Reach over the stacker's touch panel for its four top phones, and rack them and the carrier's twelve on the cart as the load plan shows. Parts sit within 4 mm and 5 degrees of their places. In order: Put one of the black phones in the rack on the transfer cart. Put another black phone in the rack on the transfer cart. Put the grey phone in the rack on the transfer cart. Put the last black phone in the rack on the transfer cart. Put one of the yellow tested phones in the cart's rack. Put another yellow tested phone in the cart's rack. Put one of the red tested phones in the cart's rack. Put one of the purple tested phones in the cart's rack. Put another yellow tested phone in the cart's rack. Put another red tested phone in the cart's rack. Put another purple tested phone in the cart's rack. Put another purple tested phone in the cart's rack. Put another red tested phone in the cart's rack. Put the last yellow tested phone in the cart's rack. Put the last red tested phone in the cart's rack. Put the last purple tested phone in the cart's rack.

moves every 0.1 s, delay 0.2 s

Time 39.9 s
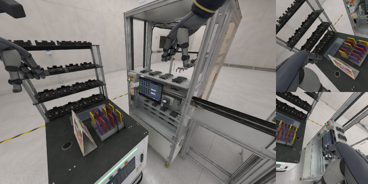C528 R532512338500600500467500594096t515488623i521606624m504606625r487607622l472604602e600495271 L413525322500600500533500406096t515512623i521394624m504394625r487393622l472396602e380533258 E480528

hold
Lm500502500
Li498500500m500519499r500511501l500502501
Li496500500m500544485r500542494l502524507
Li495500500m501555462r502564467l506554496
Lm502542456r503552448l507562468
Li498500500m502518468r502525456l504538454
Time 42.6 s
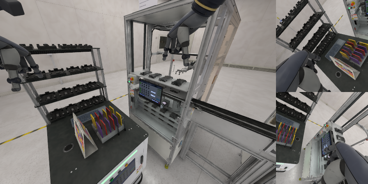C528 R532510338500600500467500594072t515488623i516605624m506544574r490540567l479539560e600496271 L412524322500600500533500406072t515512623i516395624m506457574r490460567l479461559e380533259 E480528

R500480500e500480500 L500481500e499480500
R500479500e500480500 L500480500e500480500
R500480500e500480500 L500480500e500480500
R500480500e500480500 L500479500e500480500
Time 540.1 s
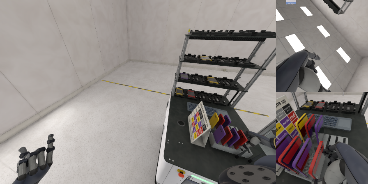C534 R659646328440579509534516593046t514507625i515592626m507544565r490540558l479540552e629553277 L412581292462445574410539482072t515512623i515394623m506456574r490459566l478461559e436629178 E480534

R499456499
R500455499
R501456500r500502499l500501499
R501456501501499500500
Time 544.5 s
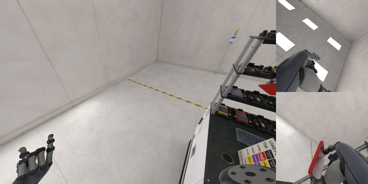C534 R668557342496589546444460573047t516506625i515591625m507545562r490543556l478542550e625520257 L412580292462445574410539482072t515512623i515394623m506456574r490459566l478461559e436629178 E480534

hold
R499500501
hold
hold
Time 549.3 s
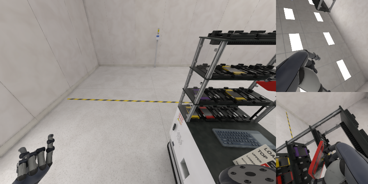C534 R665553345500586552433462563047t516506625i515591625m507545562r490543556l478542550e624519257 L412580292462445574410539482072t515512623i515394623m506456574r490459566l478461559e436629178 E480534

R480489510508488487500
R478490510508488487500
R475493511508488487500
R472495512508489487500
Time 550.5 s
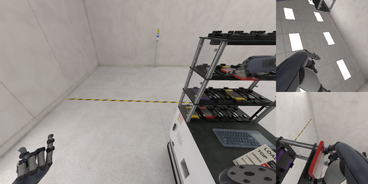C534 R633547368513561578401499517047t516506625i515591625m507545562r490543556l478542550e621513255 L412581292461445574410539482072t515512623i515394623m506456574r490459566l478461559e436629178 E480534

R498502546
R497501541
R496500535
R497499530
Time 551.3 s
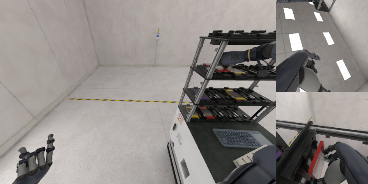C534 R630550400512561578401500516047t516506625i515591625m507545562r490543556l478542550e616521289 L412581291461445574410539482072t515512623i515394623m506456574r490459566l478461559e436629177 E480534

hold
hold
hold
R500500501
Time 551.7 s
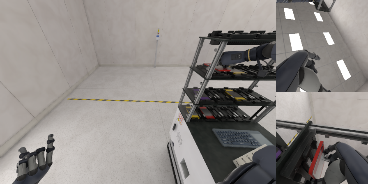C534 R630549400512560579401500516047t515506625i516591625m507545562r490543556l478542550e616522290 L412580292462445574410539482072t515512623i515394623m506456574r490459566l478461559e436629178 E480534

hold
hold
R499499499
hold
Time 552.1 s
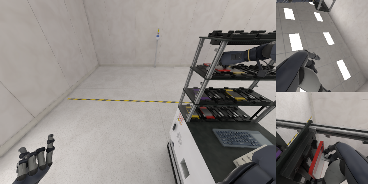C534 R630549400512560579401500516047t515506625i516591625m507545562r490543556l478542550e616522290 L412581291462445574410539482072t515512623i515394623m506456574r490459566l478461559e436629178 E480534

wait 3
R500499500
R499502506502500500500
R499505511
R499506511502500500500
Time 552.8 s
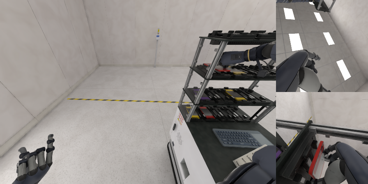C534 R630549400512560579401500516047t515506625i516591625m507545562r490543556l478542550e616522290 L412581291462445574410539482072t515512623i515394623m506456574r490459566l478461559e436629178 E480534

R499506508
R499508503t501525498
R500509500
R500509499
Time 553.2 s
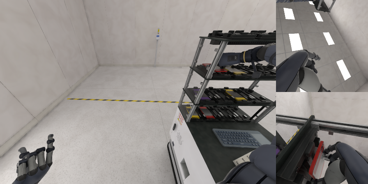C534 R630552404512558580401500516047t515506625i516591625m507545562r490543556l478542550e615524293 L412581291462445574410539482072t515512623i515394623m506456574r490459566l478461559e436629178 E480534

R500507499
R500504499
hold
hold
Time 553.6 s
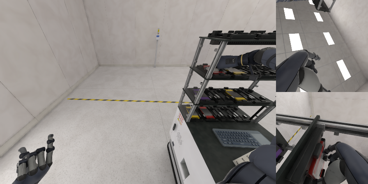C534 R630556404512558580401499516047t515506625i516591625m507545562r490543556l478542550e616526294 L412581292462445574410539482072t515512623i515394623m506456574r490459566l478461559e436629178 E480534

hold
hold
hold
hold
hold
hold
hold
hold
hold
hold
hold
hold
hold
hold
hold
hold
Rt502525498
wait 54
Rt502521498i501478499
Rt501509500i500491500
Rt500499500i500501500
Rt500498500i500502500
Rt500497500i500503500
Rt500496500i500503500
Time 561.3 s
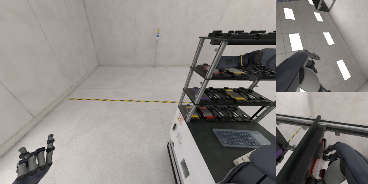C534 R630556404512558580401500516049t516504625i515592625m507545562r490543556l478542550e616526293 L412581292462445574410539482072t515512623i515394623m506456574r490459566l478461559e436629178 E480534

Rt500488500i500509500m500499504r500499504l500498503
Rt500485498i500511498m500498507l500499503
Rt500487497m500499509r500498507l501498506
Rt500492497i500504499l501499503
Rt501495498m500501505r500500503l500500502
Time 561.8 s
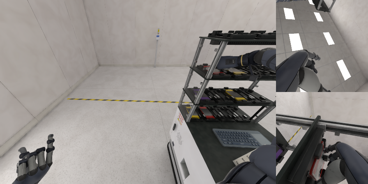C534 R630556404512558580401500516067t515491624i515603624m507543568r490542559l478541553e616526293 L412581292462445574410539482072t515512623i515394623m506456574r490459566l478461559e436629178 E480534

Rt500499500r500500502l500500502
Rt500502501r500500502
hold
Rt501503501r500500502l500500502
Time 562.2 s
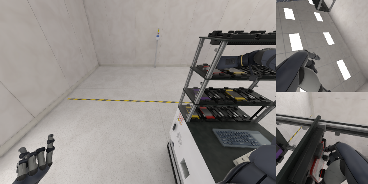C534 R630556404512558580401500516075t515485622i515606624m507544574r490541564l478540557e616526293 L412581292462445574410539482072t515512623i515394623m506456574r490459566l478461559e436629178 E480534

Rt501502501r500499501
hold
Rl501499501
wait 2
Rt502501500
hold
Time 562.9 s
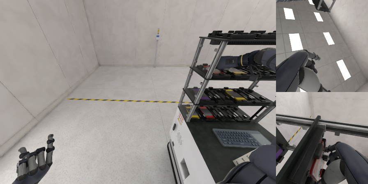C534 R630556404512558580401500516072t514488623i515606624m507544574r490540566l479539560e616526293 L412581292462445574410539482072t515512623i515394623m506456574r490459566l478461559e436629178 E480534

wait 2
Rt501499500
R501499499
R501498499t501499499
R502490493t501499499
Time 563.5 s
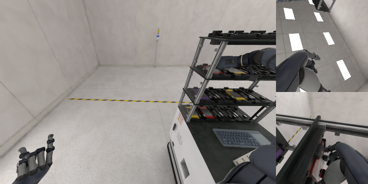C534 R630556404512558580401500515071t515489623i515606624m507544574r490540566l479539560e616526293 L412581292462445574410539482072t515512623i515394623m506456574r490459566l478461559e436629178 E480534

R503480485
R502480473t499499500e506482472
R502488463e509481462
R502494457
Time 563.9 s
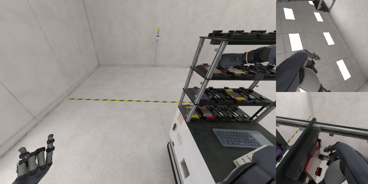C534 R631551400512558581401500516072t516488622i515606624m507544574r490540566l479539560e617524290 L412581291462445574410539482072t515512623i515394623m506456574r490459566l478461559e436629178 E480534

R502495452499500500500
R502492450498501501500
R499486455494503505500
R495480465490506508500
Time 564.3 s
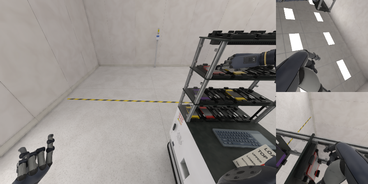C534 R632548381513558580401499516072t515488623i515606624m507544574r490540566l479539560e621517271 L412580292462445574410539482072t515512623i515394623m506456574r490459566l478461559e436629178 E480534

R492477480488508510500
R492479491488508512500
R494483496488508512500
R497487496488509512500
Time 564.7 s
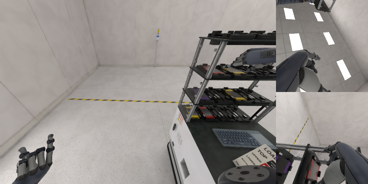C534 R630540368512570571404490526072t515488623i515606624m507544574r490540566l479539560e618508259 L412580292461445574410539482072t515512623i515394623m506456574r490459566l478461559e436629178 E480534

R498490495489510513500
R498493494490510513500
R500496494490510512500
R502500495491510512500
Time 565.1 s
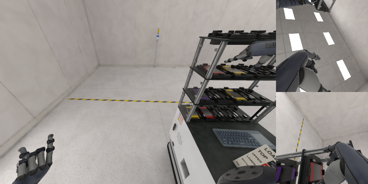C534 R628535365506582556412478542072t515488623i515606624m507544574r490540566l479539560e613502261 L412580291462445574410539482072t515512623i515394623m506456574r490459566l478461559e436629178 E480534

R503504496491510513500
R504506496491510513500
R505509496491511512500
R505511496491511511500
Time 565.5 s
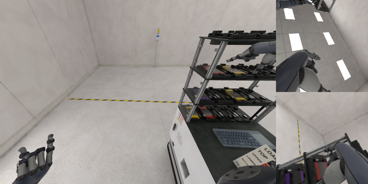C534 R628536363497590544424469558072t515488623i515606624m507544574r490540566l479539560e611500262 L412581292462445574410539482072t515512623i515394623m506456574r490459566l478461559e436629178 E480534

R505510496493509510500
R504508497495507508500
R502504499497504504500
hold
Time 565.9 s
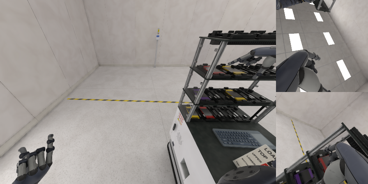C534 R630540361488593534439466571072t515488623i515606624m507544574r490540566l479539560e611500263 L412581292462445574410539482072t515512623i515394623m506456574r490459566l478461559e436629178 E480534

hold
hold
hold
B499500501
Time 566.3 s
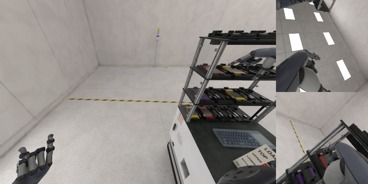C534 R630541361487593533441466573072t515488623i515606624m507544574r490540566l479539560e611500264 L412581292462445574410539482072t515512623i515394623m506456574r490459566l478461559e436629178 E480534

B495500504
B488500510
B480500516
B473500521
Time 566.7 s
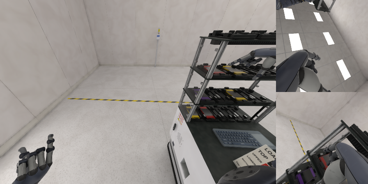C535 R630541360487594533441466573072t515488623i515606624m507544574r490540566l479539560e611500263 L412581291462445574410539482072t515512623i515394623m506456574r490459566l478461559e436629178 E480534

B467499526
R500500498 B461499532
L500500499 B456499535
R500500500 B450498539
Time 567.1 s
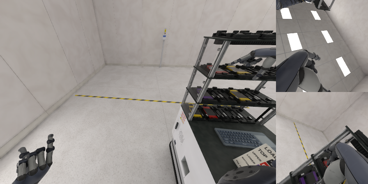C534 R630541361487593533441466573072t515488623i515606624m507544574r490540566l479539560e611500264 L412581292462445574410539482072t515512623i515394623m506456574r490459566l478461559e435629181 E480534

B445498544
L500499497 B440497546
B436497548
B433497552
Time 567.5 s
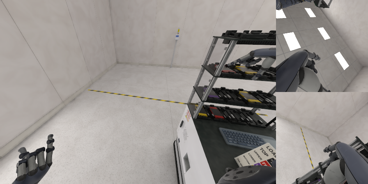C534 R630541361487594533441466573072t515488623i515606624m507544574r490540566l479539560e611500265 L412581291461445574410539482072t515512623i515394623m506456574r490459566l478461559e434629182 E480534

B431497553
R500500500 B429496556
B427496557
B426496557
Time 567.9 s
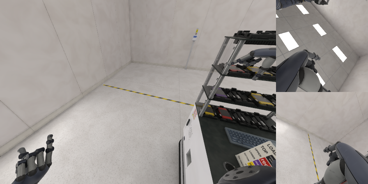C534 R630541361487594533441466573072t515488623i515606624m507544574r490540566l479539560e611500265 L412581291462445574410539482072t515512623i515394623m506456574r490459566l478461559e434629183 E480534

B426496556
B427496557
B428496555
B430496554
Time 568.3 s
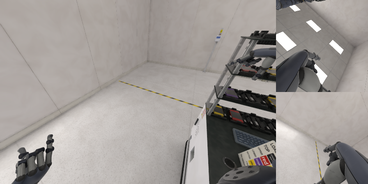C534 R630541361487593533441466573072t515488623i515606624m507544574r490540566l479539560e611500265 L412581291462445574410539482072t515512623i515394623m506456574r490459566l478461559e434629183 E480534

B432496552
B435497549
B439497545
B444497543
